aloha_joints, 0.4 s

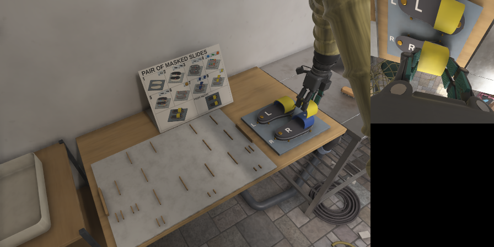R joints 145 18 -72 118 44 -43 -70, 291 -758 159, 2 0 -100, -59 -80 -1, 58. Torso joints 650. Base. Camera 392 133 853, 33 -62 -71, -91 -41 -7
[2.537, 0.322, -1.256, 2.056, 0.774, -0.743, -1.219, 0.52, 0.650, 0.000, 0.000, 0.000]

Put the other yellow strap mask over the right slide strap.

[2.535, 0.358, -1.248, 2.058, 0.781, -0.705, -1.229, 0.49, 0.650, 0.000, 0.000, 0.000]
